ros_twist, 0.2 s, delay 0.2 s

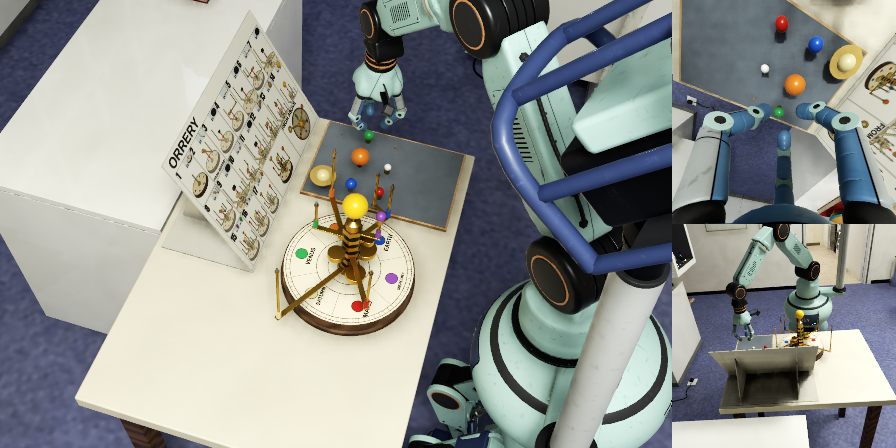R 402 -321 137, 0 1 -100, 100 3 0, 33, tips 0 -24 147, 21 12 147, -21 12 147. Base. Camera 113 698 1265, 19 -54 -82, -92 -38 4

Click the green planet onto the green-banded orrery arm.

twist: {linear: {x: 0.025, y: -0.060, z: -0.136}, angular: {x: 0.00, y: 0.00, z: 0.00}}
gripper: {position: 0.033}
thumb: {thumb_x: 0.000, thumb_y: 0.000, thumb_z: 0.000}
index: {index_x: 0.000, index_y: 0.000, index_z: 0.000}
middle: {middle_x: 0.000, middle_y: 0.000, middle_z: 0.000}
cmd_vel: {linear: {x: 0.000, y: 0.000}, angular: {z: 0.00}}
